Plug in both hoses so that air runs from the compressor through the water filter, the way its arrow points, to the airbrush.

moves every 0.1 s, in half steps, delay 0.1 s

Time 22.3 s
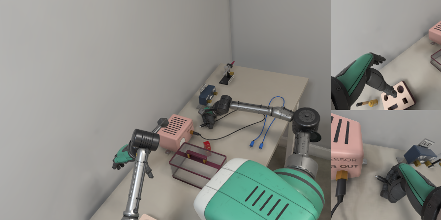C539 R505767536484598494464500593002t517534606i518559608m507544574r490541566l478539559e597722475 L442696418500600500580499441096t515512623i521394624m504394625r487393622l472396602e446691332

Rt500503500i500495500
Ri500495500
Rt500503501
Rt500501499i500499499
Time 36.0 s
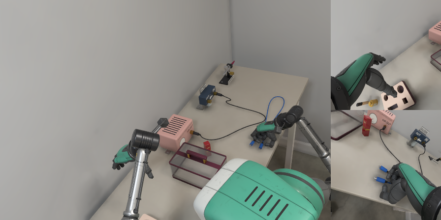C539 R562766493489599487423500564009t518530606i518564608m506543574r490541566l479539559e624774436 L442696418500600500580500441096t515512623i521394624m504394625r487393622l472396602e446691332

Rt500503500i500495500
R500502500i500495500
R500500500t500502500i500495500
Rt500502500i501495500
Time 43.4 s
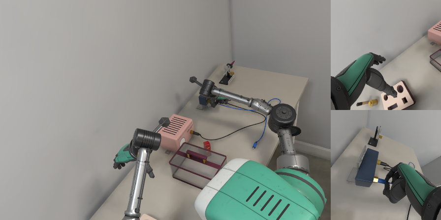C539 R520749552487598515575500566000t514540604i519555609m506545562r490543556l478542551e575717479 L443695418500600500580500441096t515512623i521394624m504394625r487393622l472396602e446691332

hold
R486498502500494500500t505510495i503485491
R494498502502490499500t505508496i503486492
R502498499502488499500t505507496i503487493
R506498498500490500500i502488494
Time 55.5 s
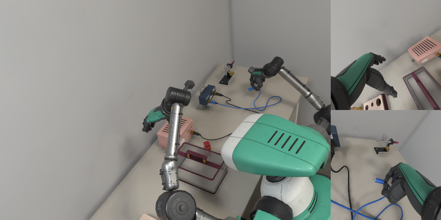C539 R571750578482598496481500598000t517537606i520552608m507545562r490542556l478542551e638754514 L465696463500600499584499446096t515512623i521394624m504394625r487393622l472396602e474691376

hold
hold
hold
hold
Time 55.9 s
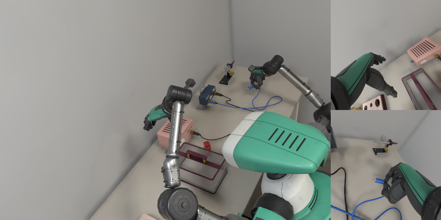C539 R571750578482598497480500598000t517537606i520552608m507545562r490542556l478542551e639754515 L465696462500600500584500446096t515512623i521394624m504394625r487393622l472396602e475691377

hold
hold
hold
R500500506500506500500
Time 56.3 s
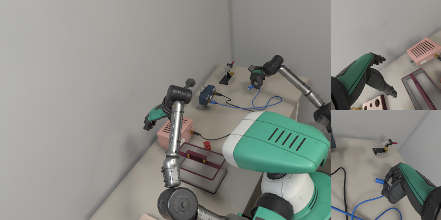C539 R571750579482598496480500598000t517537606i520552608m507545562r490542556l478542551e639754515 L465696463500600499584499446096t515512623i521394624m504394625r487393622l472396602e475691377

R498502517500514500500
R497502528500524500500
R495502536501532502500
R494504541501536502500
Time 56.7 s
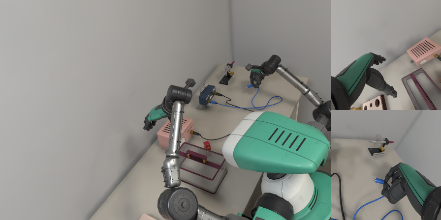C539 R571750584481598499495500600000t517537606i520552608m507545562r490542556l478542551e637751517 L465696463500600499584499446096t515512623i521394624m504394625r487393622l472396602e475691377

R495506543500538500500
R497504542500538500500
R495504543501538502500
R495504543502538501500
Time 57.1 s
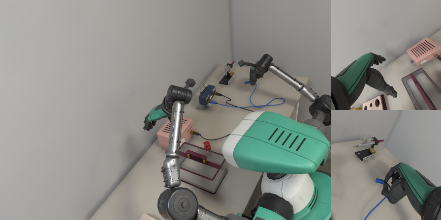C539 R570752593481598504521500598000t517537606i520552608m507545562r490542556l478542551e634745521 L465696463500600500584499446096t515512623i521394624m504394625r487393622l472396602e475691377

R495504543502538499500
R494504541500538500500
R494504541501538502500
R494504541501536502500
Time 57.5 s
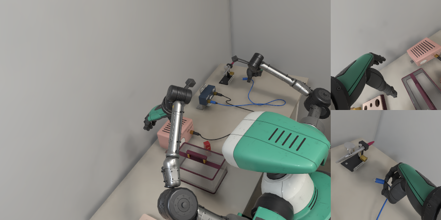C539 R569753601483598509546500589000t517537606i520552608m507545562r490542556l478542551e628738525 L465696463500600500584500446096t515512623i521394624m504394625r487393622l472396602e475691377

R493504543500536500500
R490504540500532500500
R484502535500526500500
R482502525502514501500
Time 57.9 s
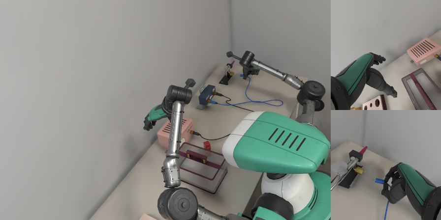C539 R567754610485598512565500576000t517537606i520552608m507545562r490542556l478542551e619729529 L465696463500600499584500446096t515512623i521394624m504394625r487393622l472396602e475691377

R482500517502506499500
hold
R497498503500500500500
hold
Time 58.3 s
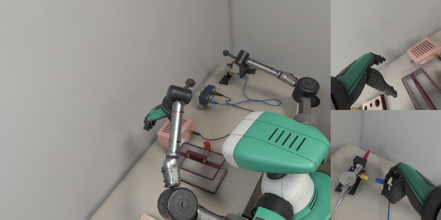C539 R565754612486598513567500574000t517537606i520552608m507545562r490542556l478542551e616727530 L465696463500600499584499446096t515512623i521394624m504394625r487393622l472396602e475691377

hold
R499498498
hold
hold
hold
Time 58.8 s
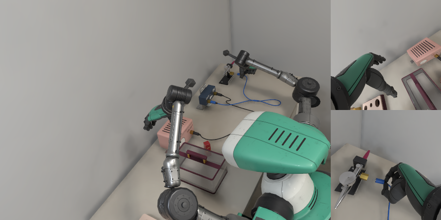C539 R565754612485598513567500574000t517537606i520552608m507545562r490542556l478542551e616727530 L465696463500600499584499446096t515512623i521394624m504394625r487393622l472396602e475691377

R492500502501506502500
R485502504501512502500
R483502505501512502500
R488500503
R490498503500502500500
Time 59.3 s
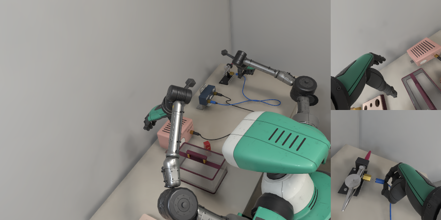C539 R562754613485598515571500570000t517537606i520552608m507545562r490542556l478542551e613725531 L465696463500600499584499446096t515512623i521394624m504394625r487393622l472396602e475691377

R490498503500502500500
R486498504
R486500504500504500500
R486500504
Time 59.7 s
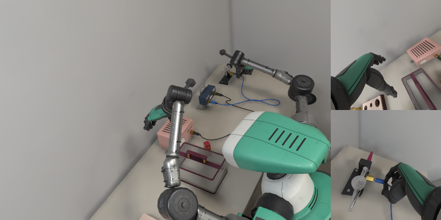C539 R560754613485598515572500569000t516537606i520552608m507545562r490542556l478542551e610723531 L465696463500600500584500446096t515512623i521394624m504394625r487393622l472396602e475691377

R486500504500502500500
R486498502
hold
hold
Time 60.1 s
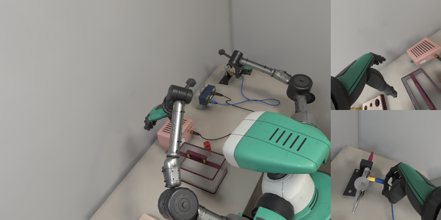C539 R560754614486598515574501567000t516537605i520553608m507545562r490542556l478542551e609723531 L465695463500600500584500446096t515512623i521394624m504394625r487393622l472396602e475691377

hold
R485500506502500499500t503512494i502487492
R479500508502502499500t504514492i503485490r500501500
R475500509500502500500
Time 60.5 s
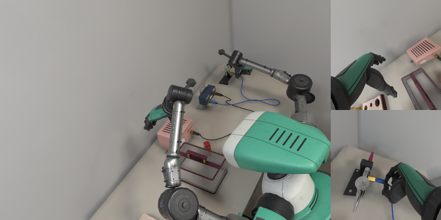C539 R559754614486598516575500567000t515538605i519553608m507545562r490542556l478542551e608722532 L465695463500600500584500446096t515512623i521394624m504394625r487393622l472396602e475691377

R473498507500502500500i503484489
R471498508500502500500
R471498508
hold
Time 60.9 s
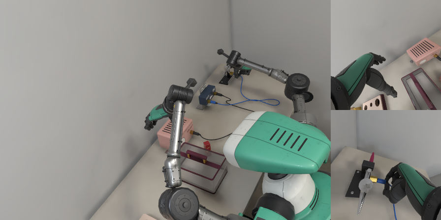C539 R558754615486598516577500564000t514539604i519554608m507545562r490543556l478542551e605721532 L466695463500600500584500446096t515512623i521394624m504394625r487393622l472396602e475691377

R476498502
hold
hold
R486498502502494499500t505510495i503485491
R494498500502490499500t505508496i503486492
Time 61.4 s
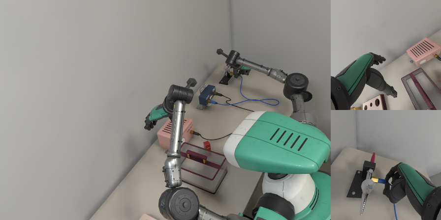C539 R558754615486598516577500564000t514540604i519555609m507545562r490543556l478542551e605721532 L466695463500600500584500446096t515512623i521394624m504394625r487393622l472396602e475691377

R501498498499488498500t505507497i503487493
R505498497499488498500t505506497i503488493
R507498496i502489494
R506498498500494500500
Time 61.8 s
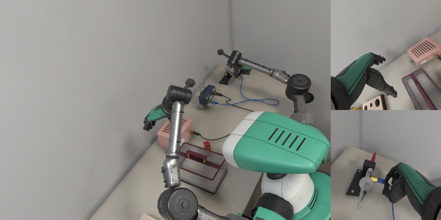C539 R558754614485598515572500569000t516538605i519554609m507545562r490543556l478542551e609723532 L464696463500600499584499446096t515512623i521394624m504394625r487393622l472396602e475691377

R506498498t503506497i502490494
Rt501505498i499492495
Rt500503499i498494497
R501498498t501504498i500494496
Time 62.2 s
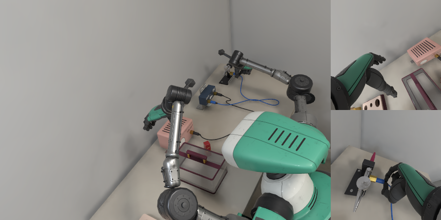C539 R559754614485598515571500570000t517537606i519553609m507545562r490543556l478542551e610723531 L464696463500600499584499446096t515512623i521394624m504394625r487393622l472396602e475691377

Rt501505498i501493496
Rt501504498i501495496m500500501l500500501
R500498500t500500499i500502498m500499505r500500503
Rt500494501i499509499m500499509r501496506l500499504
R504498499t500493501i499512500m500499506r500498505l501498505
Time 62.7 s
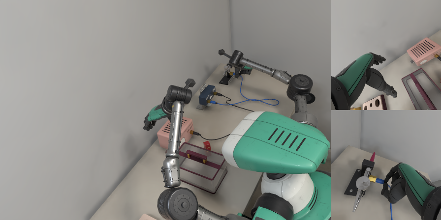C539 R559754614485598515571500570000t517536606i519554608m507544565r490543558l478542552e609723531 L465696463500600499584499446096t515512623i521394624m504394625r487393622l472396602e475691377

R505490497t500492501r500498507
R505472497t500496500m499500502
R507450494m499500504l500500502e499494498
R516430490500498500500e501492498
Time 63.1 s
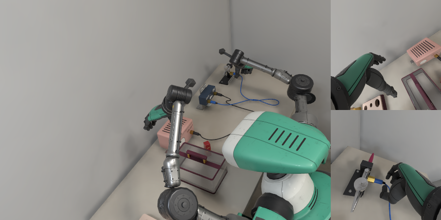C539 R560751614485598515571500570011t517528607i518565608m506544571r490540565l478540557e610722531 L465696463500600499584499446096t515512623i521394624m504394625r487393622l472396602e475691377

R525418485499494498500t500501500r500500501l500500502
R532412481500492500500
R534412479500492500500
R534414479500492500500
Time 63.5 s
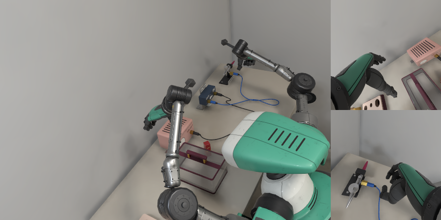C539 R565735611484598514569501573011t517529607i518565608m506544574r490540566l478540559e612720530 L465696463500600499584499446096t515512623i521394624m504394625r487393622l472396602e475691377

R528426482l501499501
R523442486501496498500
R514464490
R507484496500498500500
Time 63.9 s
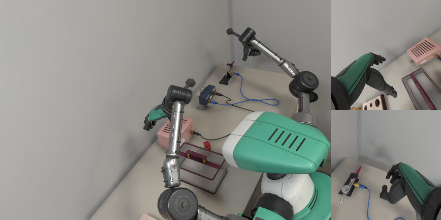C539 R570721608484598514566500575010t517529607i518565608m506544574r490540566l479539560e613717529 L465696463500600499584499446096t515512623i521394624m504394625r487393622l472396602e475691377

R502496499
hold
hold
hold
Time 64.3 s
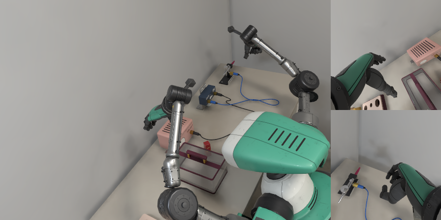C539 R571720607484598513565500576010t517529607i518565608m506544574r490540566l479539560e613717529 L465696463500600499584499446096t515512623i521394624m504394625r487393622l472396602e475691377

hold
hold
hold
hold
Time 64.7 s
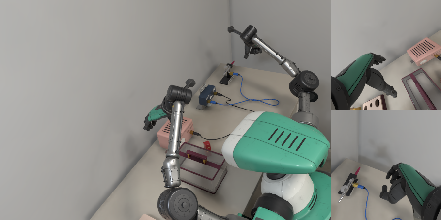C539 R570720607484598513565500576010t517529607i518565608m506544574r490540566l479539560e613717529 L465696463500600499584499446096t515512623i521394624m504394625r487393622l472396602e475691377

hold
hold
hold
hold
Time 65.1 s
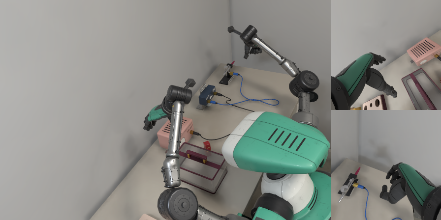C539 R570720607484598513565500576010t517529607i518565608m506544574r490540566l479539560e613717529 L465696463500600499584499446096t515512623i521394624m504394625r487393622l472396602e475691377

done
